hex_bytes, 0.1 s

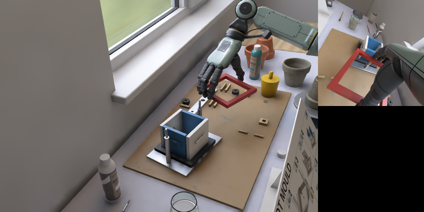R 186 567 958, 3 100 -6, -80 -1 -60, 115, tips 20 -24 142, 27 135 145, 5 135 145, -16 135 141. Camera 1478, -4 55 84, 100 7 0

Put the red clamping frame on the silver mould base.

8398C97897DD7F496C0007FC7F37FA800800800800800800800800800
